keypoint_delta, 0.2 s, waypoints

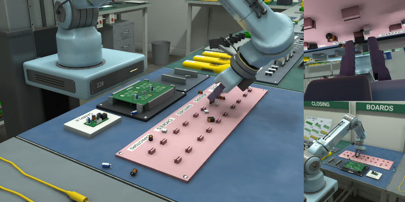R 164 293 759, -51 80 31, -53 -1 -85, 20. Base. Camera 319, 0 38 92, 100 0 0

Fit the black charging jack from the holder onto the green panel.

R480486513538525475538525475 B500500500
